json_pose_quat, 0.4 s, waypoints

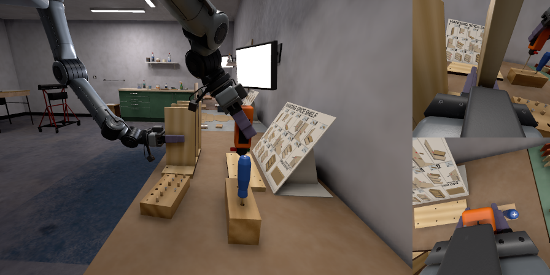R 599 -263 1099, 54 -21 -82, -35 -94 0, 46. L 485 48 998, 92 -38 4, -38 -92 0, 22. Base. Camera 333 -717 1227, 30 91 -28, 95 -31 2
{"right": {"position": [0.599, -0.263, 1.099], "rotation": [0.056, 0.938, -0.169, 0.298], "gripper": 0.046}, "left": {"position": [0.485, 0.048, 0.998], "rotation": [0.138, 0.681, -0.136, 0.706], "gripper": 0.022}, "base": [0.000, 0.000, 0.000]}

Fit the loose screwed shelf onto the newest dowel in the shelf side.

{"right": {"position": [0.598, -0.263, 1.087], "rotation": [0.052, 0.938, -0.170, 0.297], "gripper": 0.036}, "left": {"position": [0.485, 0.047, 0.997], "rotation": [0.137, 0.685, -0.141, 0.702], "gripper": 0.045}}
